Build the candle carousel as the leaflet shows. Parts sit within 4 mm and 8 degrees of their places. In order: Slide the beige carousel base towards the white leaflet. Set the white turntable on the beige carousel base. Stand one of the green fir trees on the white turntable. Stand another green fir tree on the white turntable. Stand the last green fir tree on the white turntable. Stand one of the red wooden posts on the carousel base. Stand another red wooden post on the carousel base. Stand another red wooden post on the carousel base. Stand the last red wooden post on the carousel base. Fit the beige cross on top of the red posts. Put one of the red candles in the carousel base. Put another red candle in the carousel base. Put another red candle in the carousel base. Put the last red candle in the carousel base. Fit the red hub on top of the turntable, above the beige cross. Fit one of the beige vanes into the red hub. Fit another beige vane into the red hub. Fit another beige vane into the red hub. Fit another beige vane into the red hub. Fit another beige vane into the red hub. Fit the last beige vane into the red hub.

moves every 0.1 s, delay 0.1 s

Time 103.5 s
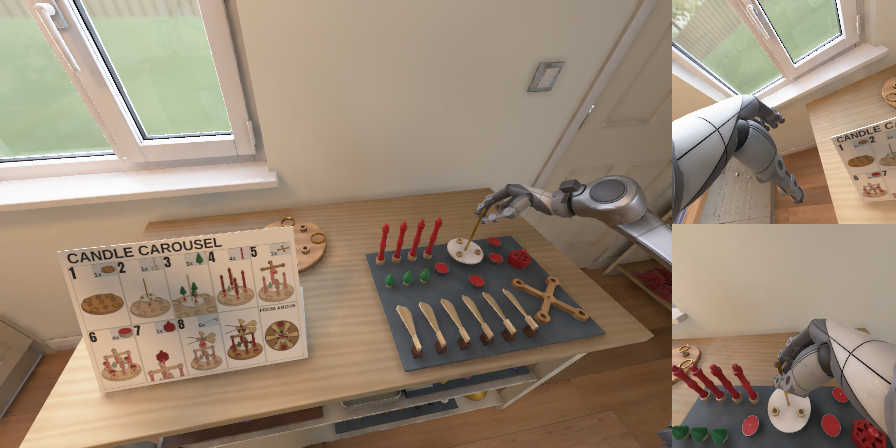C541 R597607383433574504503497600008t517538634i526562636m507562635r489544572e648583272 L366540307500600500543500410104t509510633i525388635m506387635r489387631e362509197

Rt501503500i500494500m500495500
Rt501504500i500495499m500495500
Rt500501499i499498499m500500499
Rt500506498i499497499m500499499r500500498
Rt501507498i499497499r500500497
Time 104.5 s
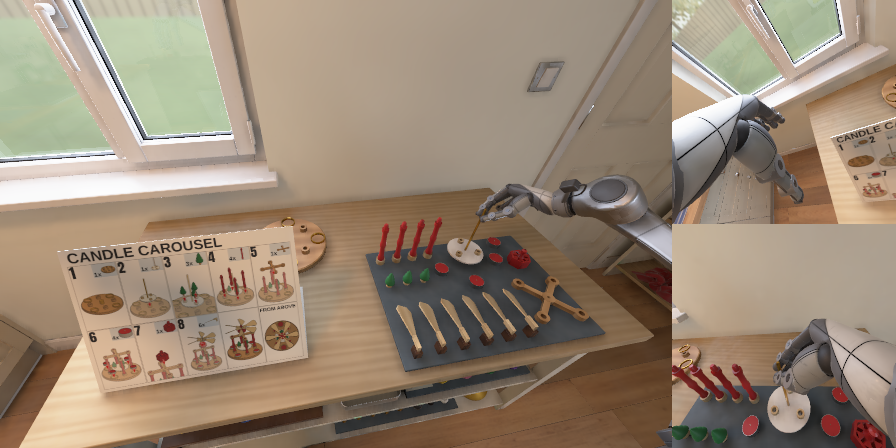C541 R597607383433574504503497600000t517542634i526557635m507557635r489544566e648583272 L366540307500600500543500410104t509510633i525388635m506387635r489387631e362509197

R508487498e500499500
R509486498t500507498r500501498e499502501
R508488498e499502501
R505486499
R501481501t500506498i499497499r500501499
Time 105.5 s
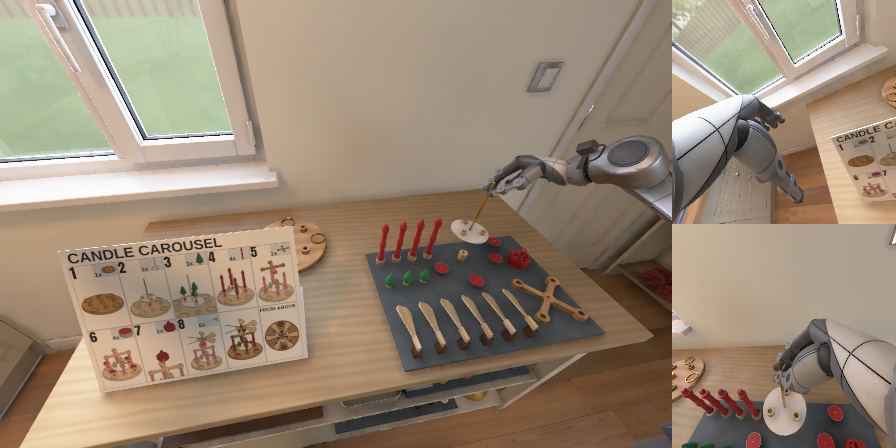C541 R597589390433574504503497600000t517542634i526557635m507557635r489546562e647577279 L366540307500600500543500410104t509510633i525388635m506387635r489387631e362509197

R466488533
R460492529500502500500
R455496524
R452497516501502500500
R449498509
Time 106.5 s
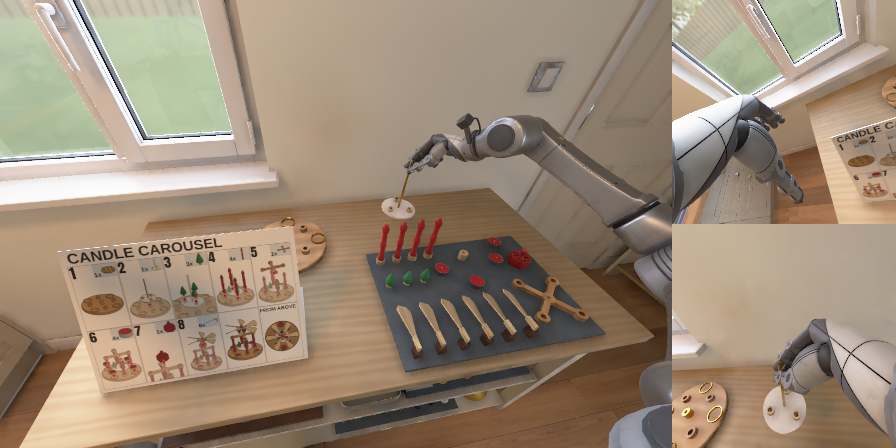C541 R547585405434574508508496600000t517542634i526557635m507557635r489546562e631573308 L366540307500600500543500410104t509510633i525388635m506387635r489387631e362509197

R446499493t500506498
R446498494500501501500t500506498
R446498494500502500500t500506498
R446499493t500506498
R447499493501501500500t500506498
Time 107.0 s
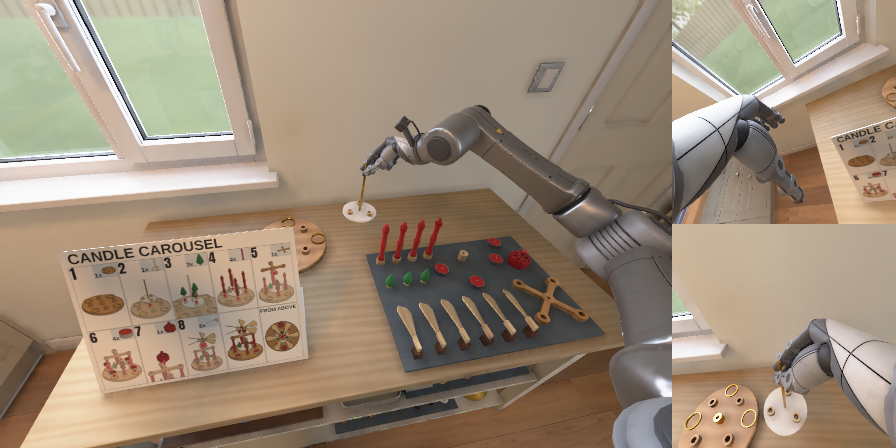C541 R517585402434574510512497599000t517542634i526557635m506557635r489546562e618575321 L366541307500600500543500410104t509510633i525388635m506387635r489387631e363509197

R447501492500501500500t499506498e462508523
R448503492500502500500t499506498
R449507492t499506498
R449511492t499506498
R452514492500502500500t499506498
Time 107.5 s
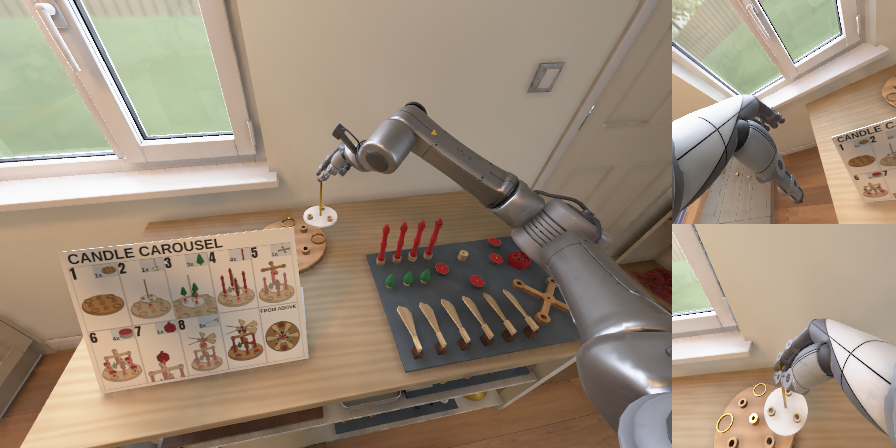C541 R488588398434574512514497599000t517542634i526557635m506557635r489546562e598578333 L366541307500600500543500410104t509510633i525388635m506387635r489387631e363509196

R457515492t499506498
R466515493t499506498e469512506
R475512495501501501500t499506498e476512503
R486509497t499506498e485508501
R494506498t499506498e492504500
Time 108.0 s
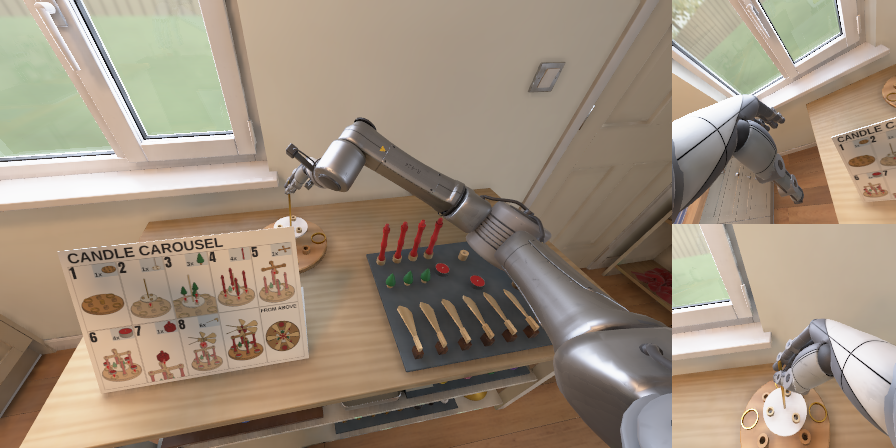C541 R469596395434574513516496599000t517542634i526557635m506557635r489546562e580583337 L367541307501600500543500410104t509510633i525388635m506387635r489387631e363509196

R499503498500500500500t499506498e496502500
Rt499506498
Rt499506498
Rt498506498
Rt498506498
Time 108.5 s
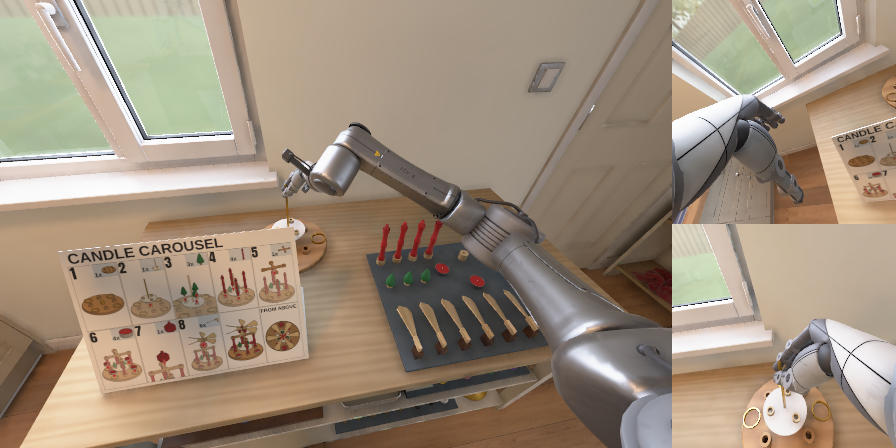C541 R468598394434574514516496599000t517542634i526557635m506557635r489546562e578584337 L366541307501600500543500410104t509510633i525388635m506387635r489387631e363509196

Rt498506498
R502498499t498506498
R504498499t498506498
Rt498506498i500497499
Rt498506498
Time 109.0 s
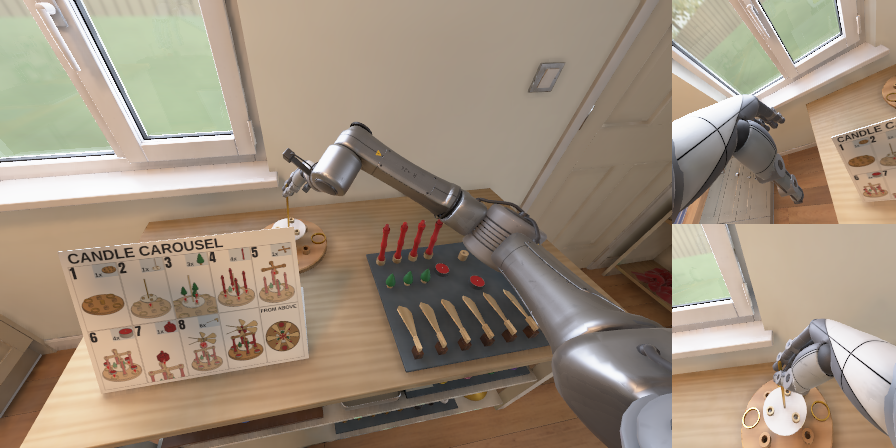C541 R468597394434574514516496599000t517542634i526557635m506557635r489546562e578584337 L366541307501600500543500410104t509510633i525388635m506387635r489387631e363509196

Rt498506498
Rt498506498
Rt498506498
R501499500t498506498
R500499500t498506498
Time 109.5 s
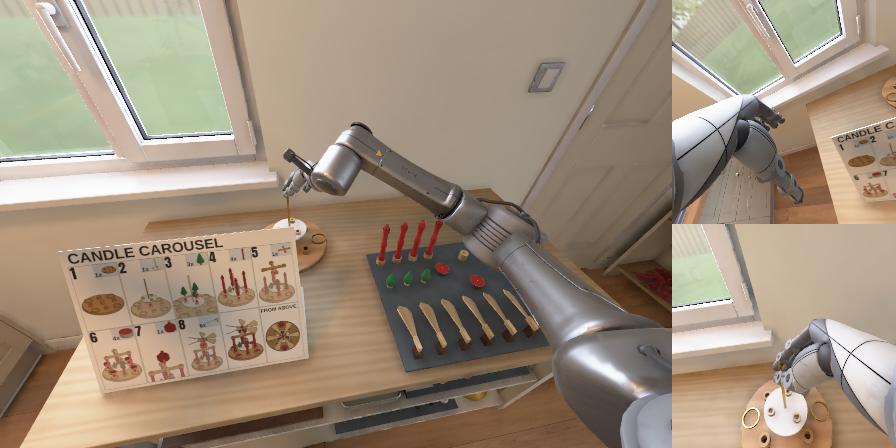C541 R468597394434574514516496599000t517542634i526557635m506557635r489546562e579584337 L366541307501600500543500410104t509510633i525388635m506387635r489387631e363509196

R499500501t498506498
R498500502t498506498
R497500502t498506498
R497500501t498506498
R499501501t498506498
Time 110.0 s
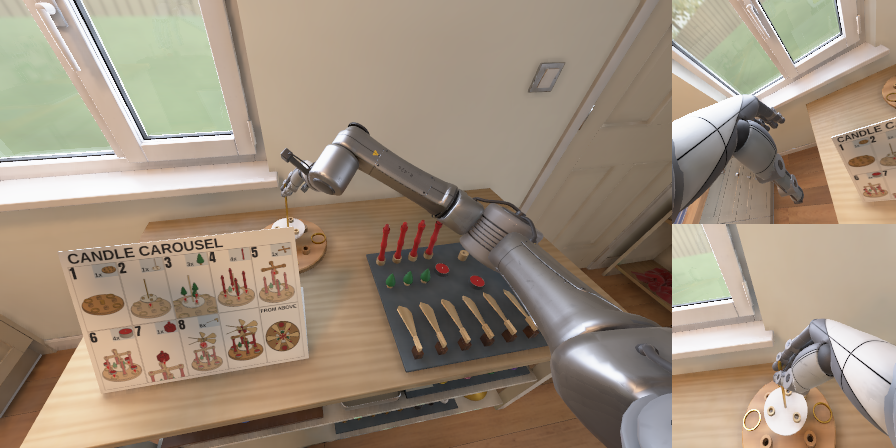C541 R467598396434574513516496599000t517542634i526557635m506557635r489546562e577584337 L366541307501600500543500410104t509510633i525388635m506387635r489387631e363509196

R501502500t498506498
R501503499t498506498
R501503499t498506498
R501502499t498506498
R501501499t498506498
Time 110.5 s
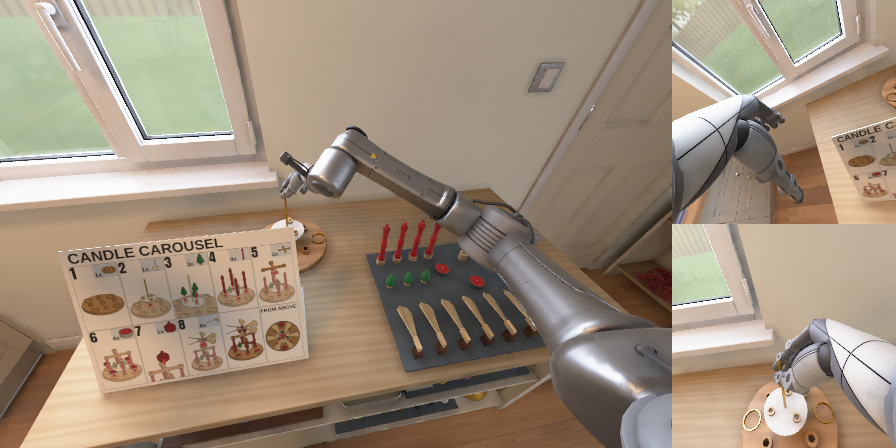C541 R466600396434574514516496599000t517542634i526557635m506557635r489546562e576585337 L366541307501600500543500410104t509510633i525388635m506387635r489387631e363509196

Rt497506498
Rt497506498
Rt497506498m500498499
Rt497506498
R501499499500499500500t497506498
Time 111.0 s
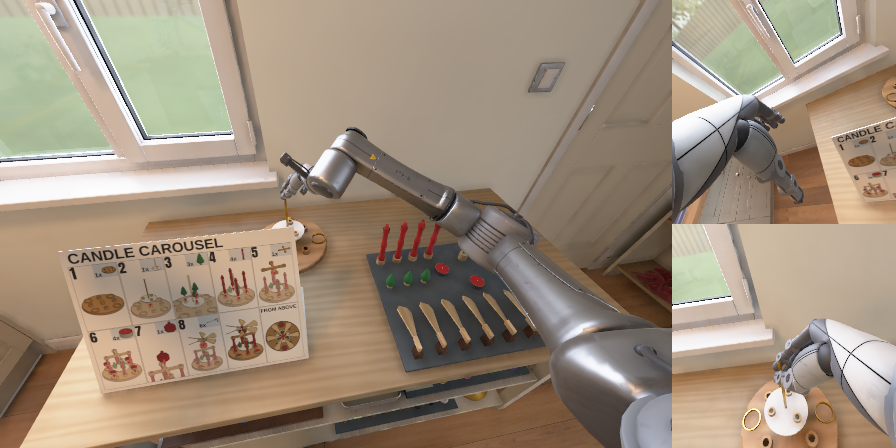C541 R466600396434574514516496599000t517542634i526557635m506557635r489546562e576585337 L366541307501600500543500410104t509510633i525388635m506387635r489387631e363509196

R501499499500496500500t497506498
R500499500500491500500t497506498
R498501499500485500500t497506498
R497503499500482501500t497506498
R498506500500486501500t497506498
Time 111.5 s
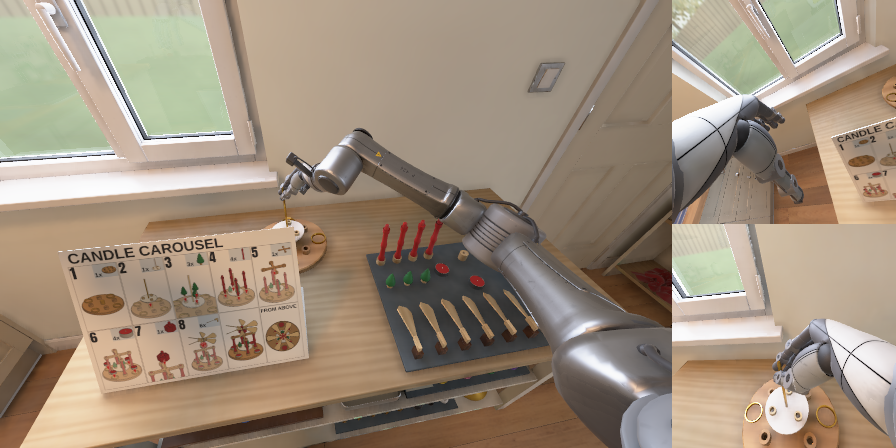C541 R465601396434575502499496600000t517542634i526557635m506557635r489546562e578584337 L366541307501600500543500410104t509510633i525388635m506387635r489387631e363509197

R500507500500492501500t497506498
R501507499500496501500t497506498
R501505499t497506498
Rt497506498
Rt497506498
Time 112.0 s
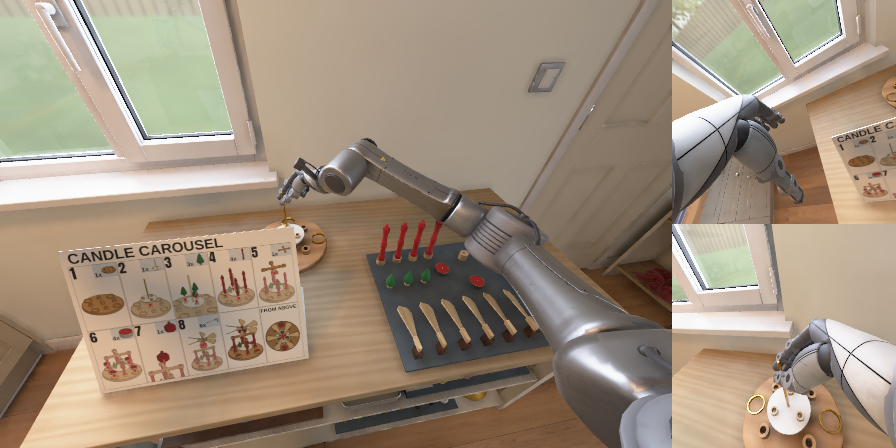C541 R464605396433574495488496599000t517542634i526557635m506557635r489546562e579585336 L366541307501600500543500410104t509510633i525388635m506387635r489387631e363509196

Rt497506498
Rt497506498
Rt497506498i499498499
Rt496499500i501507502m500496498
Rt494483503i500523504m499487481r500500501
Rt493466503i496541502m498486462r500499504
Rt493459499i493539499m500492457r500498507
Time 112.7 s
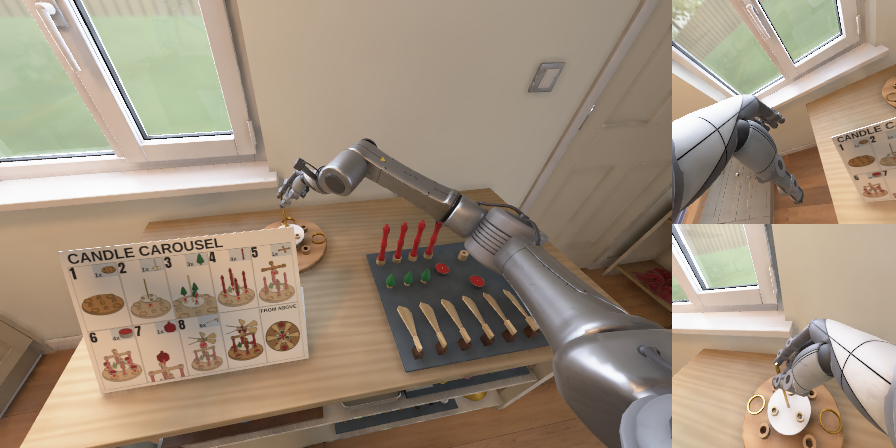C541 R464605396433574495488496599013t515531636i527573639m505547622r489545563e579585336 L366541307501600500543500410104t509510633i525388635m506387635r489387631e363509196

Rt495468497i494529496m501502470r500498507
Rt497480496i494516496r500499505
hold
Ri497503499m501502497
hold
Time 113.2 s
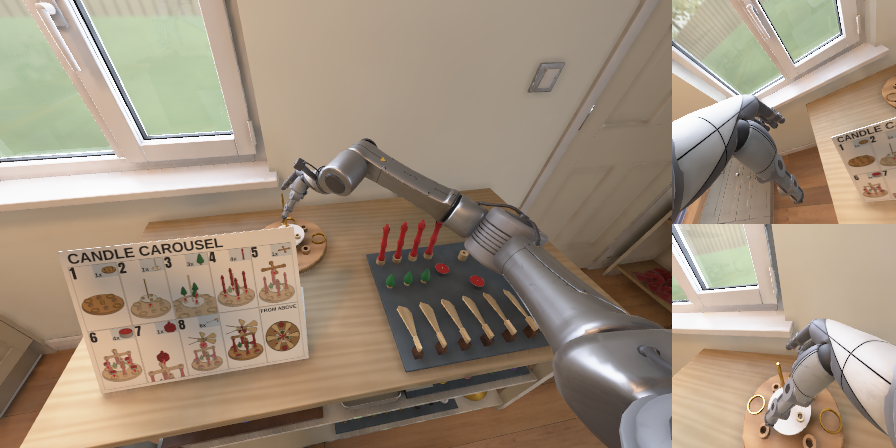C541 R464605396433574495488496599072t509491633i517611635m506546583r489543571e579585336 L366541307501600500543500410104t509510633i525388635m506387635r489387631e363509196

Rm500501498
hold
hold
hold
hold
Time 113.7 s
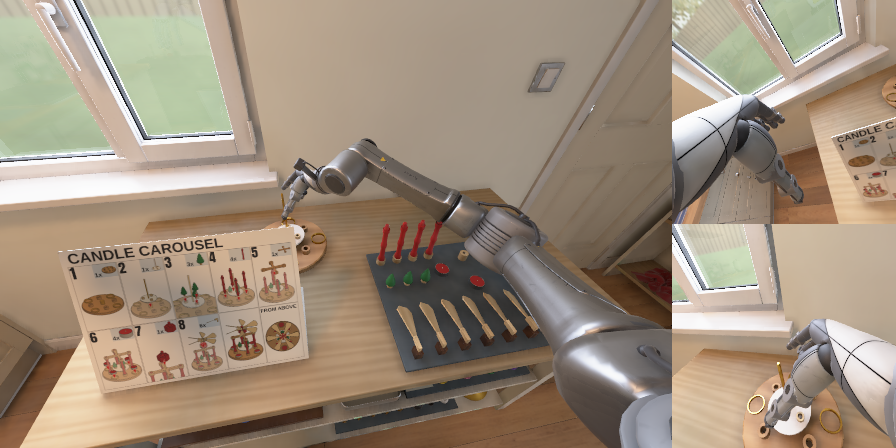C541 R464605396433574495488496599074t509490633i517612634m506547580r489543571e579585336 L366541307501600500543500410104t509510633i525388635m506387635r489387631e363509196

hold
hold
hold
Rt500502501i499497501
R501495499t501506501i500492501
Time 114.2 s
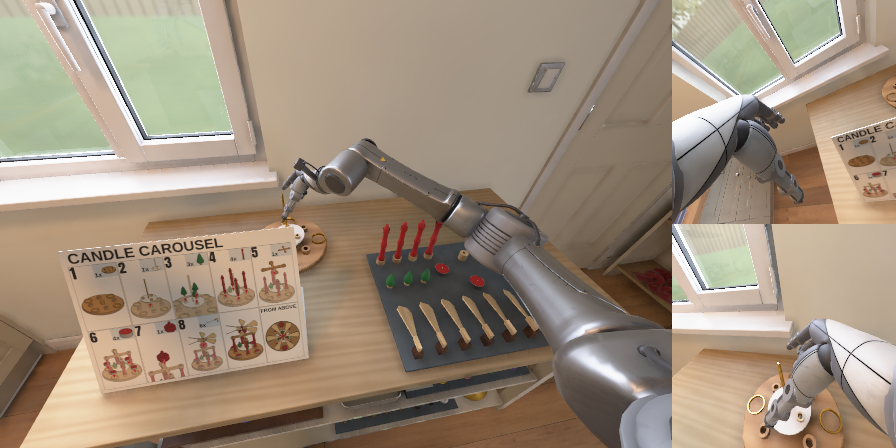C541 R464605396433574495488496599074t509490633i517612634m506547580r489543571e579585336 L366541307501600500543500410104t509510633i525388635m506387635r489387631e363509196

R501490499t501509501i500489501
R501482499t501510500i500490500e497494503
R501475499i500491500e497491504
R502470498i500490500
R504469498t501502499i500489500
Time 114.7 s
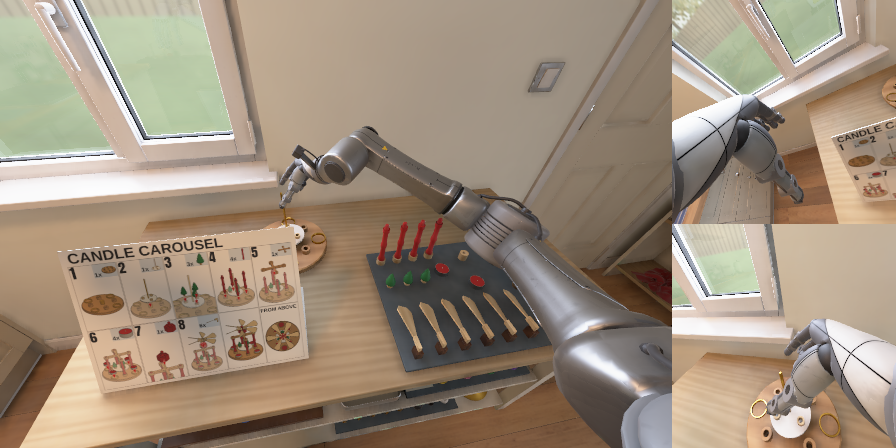C541 R464598396433574495488496599054t511502635i516598635m506547580r489543571e579582337 L366541307501600500543500410104t509510633i525388635m506387635r489387631e363509196

R510471496t501506500i500489500
R519475493500500499500t502509500i500490500
R533480490t502510500i500494500
R543486486500499499500t502511500i500495500
R549493483500499498500t502510500i500495500
